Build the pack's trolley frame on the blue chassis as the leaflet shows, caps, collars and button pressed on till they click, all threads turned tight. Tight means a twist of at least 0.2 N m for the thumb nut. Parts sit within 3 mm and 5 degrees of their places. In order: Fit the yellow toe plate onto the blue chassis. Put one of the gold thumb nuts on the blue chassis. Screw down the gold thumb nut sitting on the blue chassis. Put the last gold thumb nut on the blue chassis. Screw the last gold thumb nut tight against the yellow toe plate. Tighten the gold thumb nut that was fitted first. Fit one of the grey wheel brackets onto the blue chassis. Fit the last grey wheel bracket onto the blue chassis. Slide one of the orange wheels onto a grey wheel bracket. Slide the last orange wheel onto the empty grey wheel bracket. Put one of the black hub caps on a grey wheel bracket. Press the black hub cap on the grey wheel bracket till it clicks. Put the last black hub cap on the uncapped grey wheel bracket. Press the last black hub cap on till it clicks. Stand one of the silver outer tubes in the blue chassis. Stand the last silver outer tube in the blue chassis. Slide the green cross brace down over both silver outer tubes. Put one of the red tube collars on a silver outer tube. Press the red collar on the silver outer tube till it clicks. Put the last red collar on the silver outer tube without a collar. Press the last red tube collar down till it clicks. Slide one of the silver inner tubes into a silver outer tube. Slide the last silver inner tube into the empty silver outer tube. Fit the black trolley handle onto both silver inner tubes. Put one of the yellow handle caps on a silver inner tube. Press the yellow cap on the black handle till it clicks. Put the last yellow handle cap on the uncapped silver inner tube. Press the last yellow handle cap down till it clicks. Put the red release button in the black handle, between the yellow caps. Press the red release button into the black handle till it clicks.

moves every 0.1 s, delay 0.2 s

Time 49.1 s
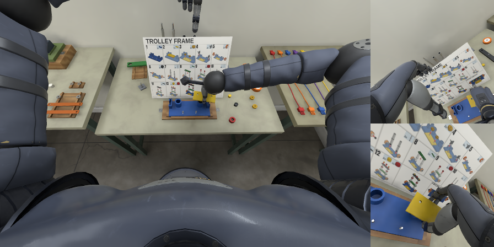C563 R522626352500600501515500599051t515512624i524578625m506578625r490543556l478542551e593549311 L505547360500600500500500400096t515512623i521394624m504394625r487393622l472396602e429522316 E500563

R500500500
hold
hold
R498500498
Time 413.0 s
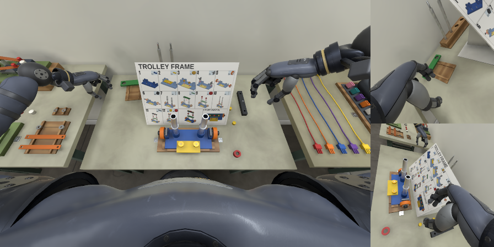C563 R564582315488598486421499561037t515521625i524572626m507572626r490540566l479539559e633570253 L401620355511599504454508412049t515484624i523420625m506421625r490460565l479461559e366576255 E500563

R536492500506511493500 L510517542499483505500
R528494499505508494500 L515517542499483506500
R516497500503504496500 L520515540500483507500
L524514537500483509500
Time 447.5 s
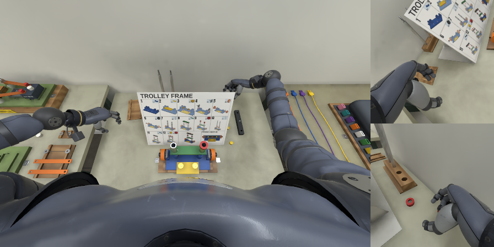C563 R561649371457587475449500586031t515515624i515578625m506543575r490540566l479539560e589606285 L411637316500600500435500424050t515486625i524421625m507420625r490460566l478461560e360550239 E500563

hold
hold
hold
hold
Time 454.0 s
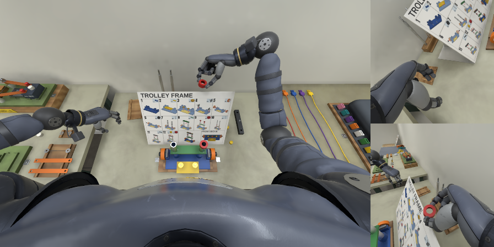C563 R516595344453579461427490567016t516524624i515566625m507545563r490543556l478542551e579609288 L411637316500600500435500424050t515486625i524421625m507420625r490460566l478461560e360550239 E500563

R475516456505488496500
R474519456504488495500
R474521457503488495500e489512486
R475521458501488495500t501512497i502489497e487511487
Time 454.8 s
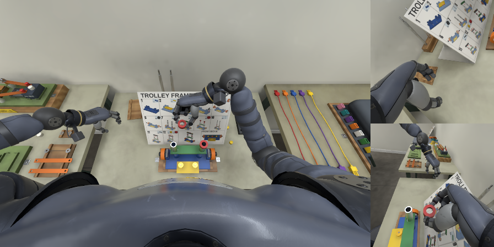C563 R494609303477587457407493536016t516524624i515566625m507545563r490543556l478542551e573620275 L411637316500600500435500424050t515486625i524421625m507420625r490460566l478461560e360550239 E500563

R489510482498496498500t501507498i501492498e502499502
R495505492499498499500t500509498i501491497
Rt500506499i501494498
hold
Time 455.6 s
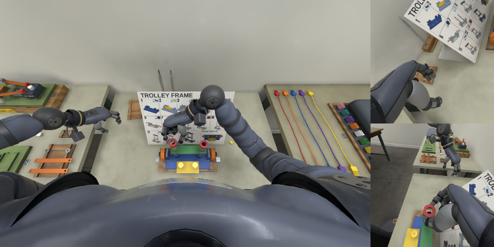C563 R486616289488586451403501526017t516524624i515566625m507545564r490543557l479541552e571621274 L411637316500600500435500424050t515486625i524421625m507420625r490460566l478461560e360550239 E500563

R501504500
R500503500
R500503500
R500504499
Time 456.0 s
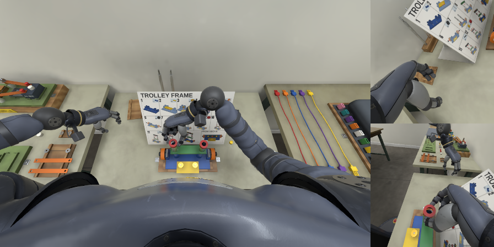C563 R487618289487586451403501526017t516524624i515566625m507545565r490543558l479541552e572621273 L411637316500600500435500424050t515486625i524421625m507420625r490460566l478461560e360550239 E500563

R500505499
R500506500
R500506500
hold
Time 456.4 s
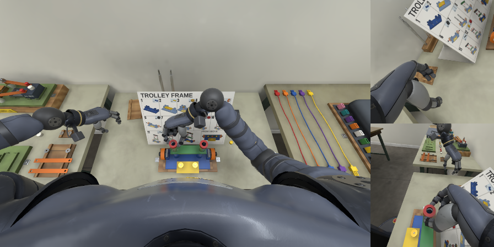C563 R486619289487586451403501526017t516524624i515566625m507545565r490543558l479541552e572621272 L411637316500600500435500424050t515486625i524421625m507420625r490460566l478461560e360550239 E500563

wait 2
Rt500503500i500497500
Rt500499500i500501500
Rt500498500i500502500
Rt500497500i500503500
Rt500496500i500504500
Rt500497500i500504500m500500502r500499502l500499501
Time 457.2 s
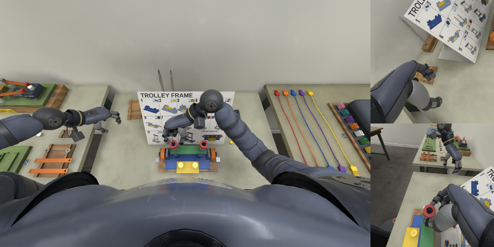C563 R486621289487586451403501526019t516523625i515568625m507545565r490543558l479541552e573622271 L411637316500600500435500424050t515486625i524421625m507420625r490460566l478461560e360550239 E500563

Rt500499500i500504500m500499505r500498503l500498503
Rm500499507r500499503l501497503
Rl500499505
Rm499500504r500500502
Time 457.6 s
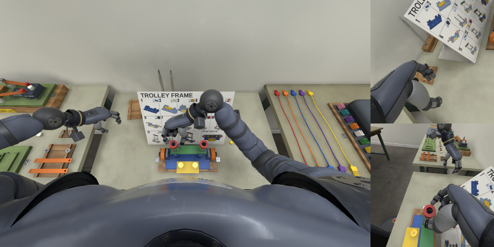C563 R486621289487586451403501526024t515519625i515572625m507544567r490542560l478540553e573622271 L411637316500600500435500424050t515486625i524421625m507420625r490460566l478461560e360550239 E500563

R501495500r500500502l500501503
R502487500t499502500m500500502r500499504l501500502
R501487499t500510500i500491500
R501494499t499512500i500488500m500500501
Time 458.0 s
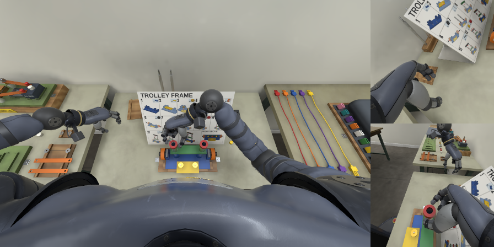C563 R487620289488586451403501526024t515519625i515574625m506543573r490541563l478539558e573622272 L411637316500600500435500424050t515486625i524421625m507420625r490460566l478461560e360550239 E500563

Rt500511500i500488500r500500501
Rt500504499i500496499
Rt501509498i501492498m500500498r500500498l500501498
Rt500501499i500497499m500501500r500500501l500501500
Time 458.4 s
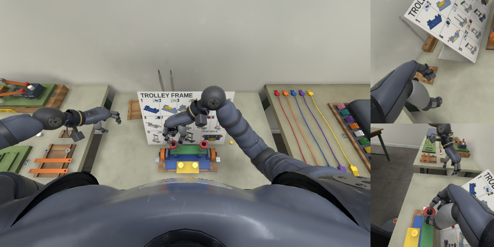C563 R487617289487586451403501526008t515530625i515564625m506543574r490540566l479539559e572621273 L411637316500600500435500424050t515486625i524421625m507420625r490460566l478461560e360550239 E500563

Rt500506499i501493499m500500499r500500499l500500499
Rt501508497i502491497m500500497r500500497l500500497
Rt500499500i500501500m500500501r500500501l500500501
Rt500503500i500499500m500500499r499500500l501500500
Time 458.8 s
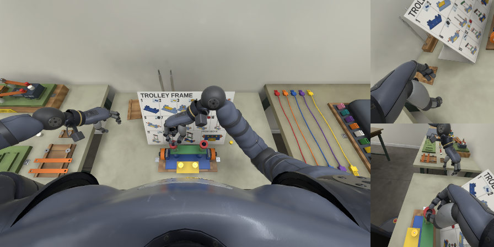C563 R487617289487586451403501526001t515535623i516558624m506544573r490540565l479539559e572621273 L411637316500600500435500424050t515486625i524421625m507420625r490460566l478461560e360550239 E500563

R500502500t499494503i498507503m500500502r500500502l500500502
R500505500i499505502m500500501r500500501l500500501
R500507500t500495501m500500502
R500509500500500500500
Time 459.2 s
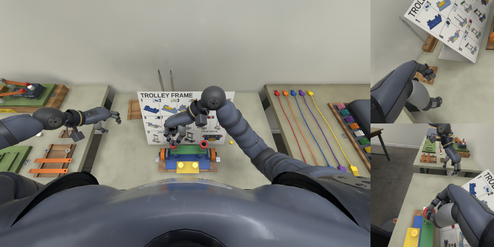C563 R487617289487586451403501526000t515538623i516556624m506544572r490540565l479539558e572621273 L411637316500600500435500424050t515486625i524421625m507420625r490460566l478461560e360550239 E500563

R501512500t498495501i499504501
R501514499t497494501i498505501
R502515499t496493501i498505501
R502516499t495492502i498506501
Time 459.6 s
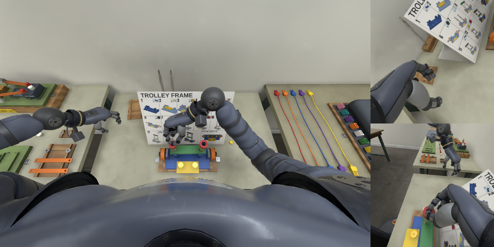C563 R486618289486586451403499526000t518537623i517558625m506544574r490540566l478539559e573621273 L411637316500600500435500424050t515486625i524421625m507420625r490460566l478461560e360550239 E500563

Rt495492502
R502515499t497499501i499500500m500500499
Rt497504499i500495499m500500498r500500498l501500498
R502509499t497503499i500496499
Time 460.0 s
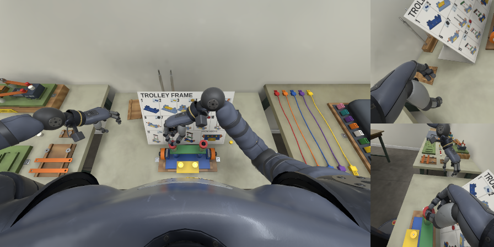C563 R486618290486586451403498526000t518537623i517558624m506544574r490540566l478539559e573621273 L411637316500600500435500424050t515486625i524421625m507420625r490460566l478461560e360550239 E500563

R502499499t496498501i499502501m500500499r500500499l500500499
R502489499t499493502i498511504m500500501r500500501l500500501
R501482499t499492502i498511503r500500502l500500502
R500485499i499507501
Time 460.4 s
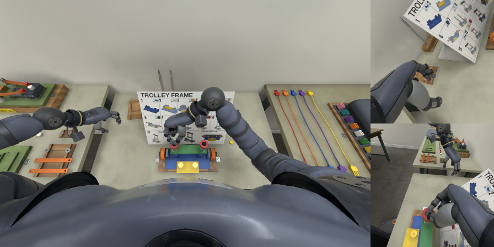C563 R487618289487586451403500526000t516538623i517553623m506544573r490540564l479539558e573621273 L411637316500600500435500424050t515486625i524421625m507420625r490460566l478461560e360550239 E500563

Rt500497500m500500501
R500499500
hold
Lt500499500i500501500
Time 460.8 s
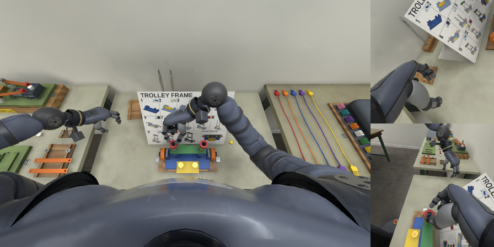C563 R487613289487586451403500526008t515531624i515563625m506544574r490540566l479539560e571620276 L411637316500600500435500424050t515486625i524421625m507420625r490460566l478461560e360550239 E500563

R507498504499502502500 L504497506499498498500t500495500i500505500m500509500
R518495510498505504500e514502489 L510493517497495495500m500510500
R531495516498507506500e524501482 L517489528495492492500t500495500i500505500m500505500
R541498519499508508500e533500476 L522487534494490490500t500495500i500505500m500503500
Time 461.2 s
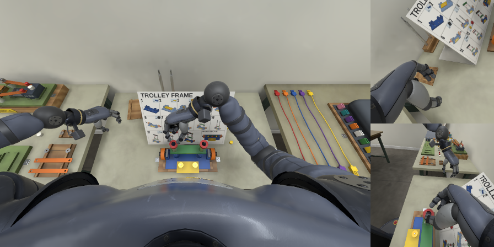C563 R489612290484585450404499528009t515530624i515564625m506544575r490540566l479539560e573620276 L412636318502600499437500422044t515483625i524424625m507424625r490460566l478461560e360550240 E500563

R546503519502507507500e537498473 L524486538495489489500t500496500
R547507516504506505500e535495473 L524486537495489488500t500497499i499501500
R546510513506505502500e533493473 L522485537495489487500t501489498i499505499m499506499r500500498l501499498
R545513512507505499500e530492473 L521486538496489487500t500494499i499503500m499502500r500500499l501500499
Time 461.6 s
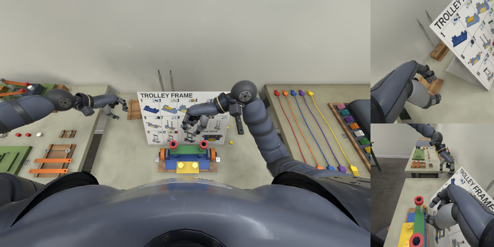C563 R503611297472583452408490538009t515530624i515564625m506544575r490540566l479539560e585620266 L420631330516598493448502415034t515478625i524429625m507429625r490460566l478461560e361553252 E500563

R545515512507505497500 L522486538496489488500t501488498i500506499m500505499r500499498l500499498
R545516511506506495500 L523485539496489488500t499505501i501498501m500497501r500500501l500500501
R544516510506507493500 L524485539496489488500
R544517510506508492500 L525486538496489488500
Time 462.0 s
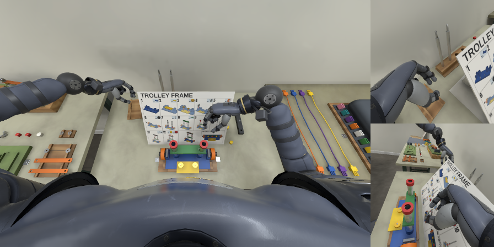C563 R523617303468587463411486544009t515530624i515564625m506544575r490540566l479539560e599616254 L431625347536593490463504407022t516470623i523433625m506433625r490460565l479461559e365555266 E500563

R543517510506509491500e516489476 L527487537496489487500i500499500
R541517510506511489500e513490477 L529487536497489488500
R538517509506511488500e511491479 L530489534497490488500
R535516509506511489500 L532490531497491488500e520501528
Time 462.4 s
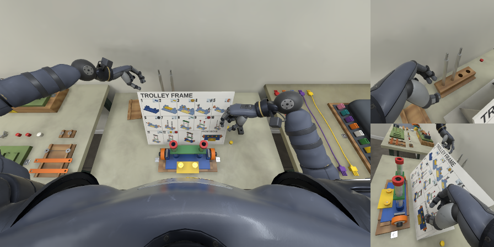C563 R545625309476594477417492555009t515530624i515564625m506544575r490540566l479539560e608611243 L445618366556582492482503402031t515476624i524430626m506430625r490460566l479461560e371557279 E500563

R530515509506512489500 L528492525498492491500
R525515508507512489500 L521494518499494494500
R519514507508510490500 L512497509499497496500
R513513506509509491500
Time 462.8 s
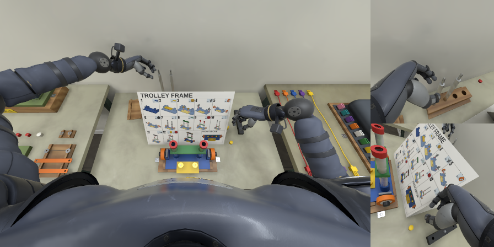C563 R560632313489599489427500569009t515530624i515564625m506544575r490540566l479539560e612608234 L458613378569572496494500400031t515476624i524430626m506430625r490460566l479461560e379558291 E500563

R508509504507507493500
L499500500
hold
hold
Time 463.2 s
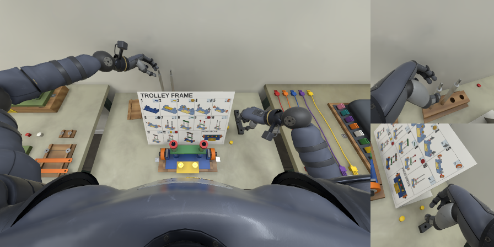C563 R566637316499600500436500577009t515530624i515564625m506544575r490540566l479539560e611608228 L460613380571571497496500400031t515476624i524430626m506430625r490460566l479461560e381558293 E500563

L501502500
L504508499
L508514498
L510517499
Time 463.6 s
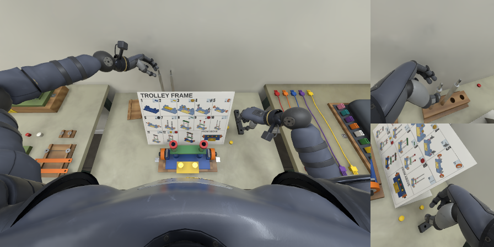C563 R566637316499600500436500577009t515530624i515564625m506544575r490540566l479539560e610608227 L460613380571571497496500400031t515476624i524430626m506430625r490460566l479461560e381558293 E500563

L509516499
L506510499501499500500
R500500500
L500499500500500500500
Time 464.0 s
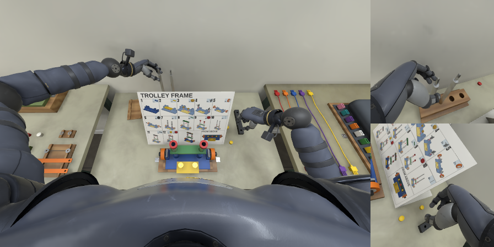C563 R566637316499600500436500577009t515530624i515564625m506544575r490540566l479539560e610608227 L464619379571571497496500400031t515476624i524430626m506430625r490460566l479461560e384561295 E500563

hold
Lt500495500i500506500m500505500
hold
Lt500495500i500506500m500505500
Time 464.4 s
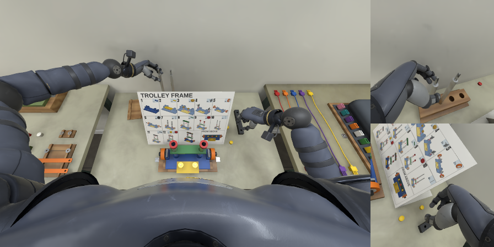C563 R566637316499600500436500577009t515530624i515564625m506544575r490540566l479539560e610608227 L464620379571571497496500400031t515476624i524430626m506430625r490460566l479461560e384561296 E500563

Lt500495500i500506500m500505500
Li500506500m500505500
Lt500496500i500506500m500506500
Lt500496500i500506500m500506500
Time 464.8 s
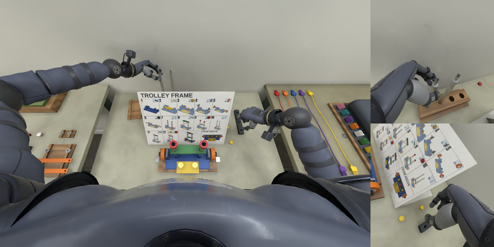C563 R566637316499600500436500577009t515530624i515564625m506544575r490540566l479539560e610608227 L464620379571571497496500400017t515469624i524439626m506437626r490460566l479461560e384561296 E500563

Lt501500500i500506500m500506500
Lt501496499i499503499m500502499
Lt501489497i498504498m500503498r500500498l500500498
Lt501483494i498505497m500504496r500500497
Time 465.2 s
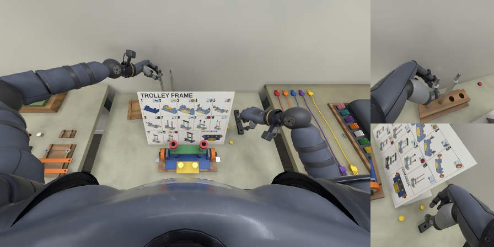C563 R566637316499600500436500577009t515530624i515564625m506544575r490540566l479539560e610608227 L464620379571571498496500400012t515469625i525443626m506442626r490460566l479461560e384561296 E500563

Lm500505497l501500497
L500496500t502484495i499508497m500507497r500500497
L500488500t502486496m499508497r500500497l501499498
L500482500l501500498
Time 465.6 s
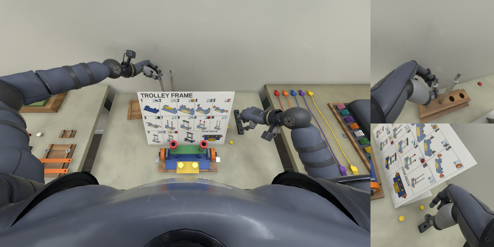C563 R566637316499600500436500577009t515530624i515564625m506544575r490540566l479539560e610608227 L464620379571571497496500400009t514466624i524443626m506441625r490460563l479461557e384561296 E500563

L500481499r500500497l500500498
L500481499e498487500
L500483500m500508497r500499497l500500498
L500488500
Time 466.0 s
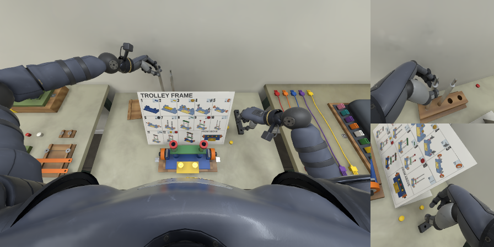C563 R566637316499600500436500577009t515530624i515564625m506544575r490540566l479539560e610608227 L464613379571571498496500400009t514466624i524444625m505441625r490460560l479460554e383557295 E500563

L500495500l500499498
L500498500
Lr499499499
hold
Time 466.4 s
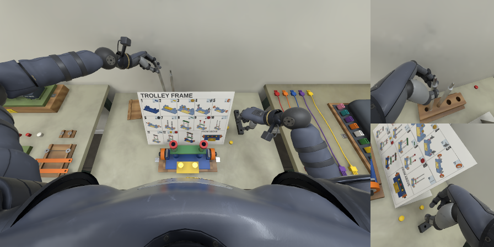C563 R566637316499600500436500577009t515530624i515564625m506544575r490540566l479539560e610608227 L464609379571571498496500400009t515466624i524444625m506441626r491459557l479460552e382554295 E500563

L500494496501502500500l500499499
L500482491501506501500r500499499
L500469484502510501500
L500458479503514501500
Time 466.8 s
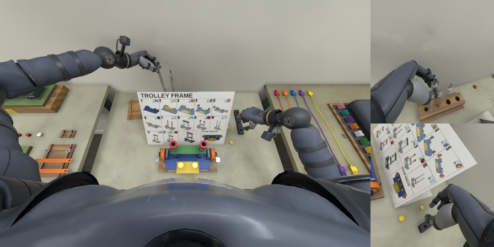C563 R566638316499600500436500577009t515530624i515564625m506544575r490540566l479539560e610608227 L464607378570571496494501400009t515466624i524444625m506441626r490458557l478459552e382554294 E500563

L500453476504515501500
L500451476505515501500e490487489
L501451476504514501500
L502451476504514500500
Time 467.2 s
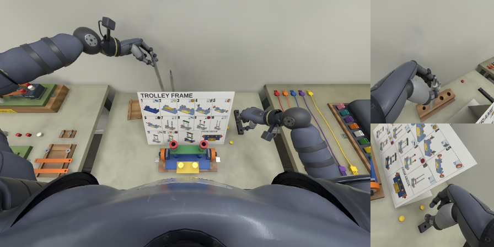C563 R566637316499600500436500577009t515530624i515564625m506544575r490540566l479539560e610608227 L464589369567573486475505403009t515466624i524444625m506441626r490458556l478459551e377552289 E500563

L502452476504514499500
L503453474504514499500
L504454472503515498500
L506458470502517498500e500489499
